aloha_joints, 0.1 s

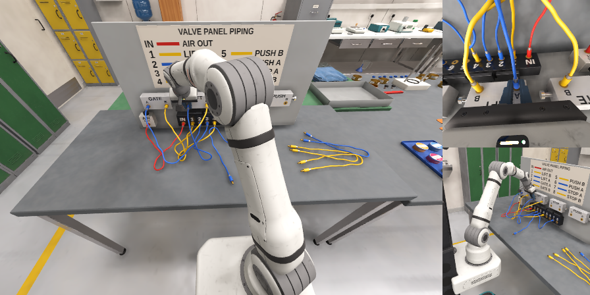R joints -27 29 82 -20 44 39, 693 265 186, 51 -1 -86, 1 100 -1, 13. Torso joints 405. Base. Head -3 46. Camera 2 145 597, 70 -4 -72, -6 -100 0
[-0.474, 0.498, 1.424, -0.357, 0.766, 0.682, 0.11, 0.405, 0.000, 0.000, 0.000, -0.060, 0.800]

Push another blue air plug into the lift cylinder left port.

[-0.469, 0.511, 1.408, -0.360, 0.754, 0.679, 0.00, 0.405, 0.000, 0.000, 0.000, -0.060, 0.800]
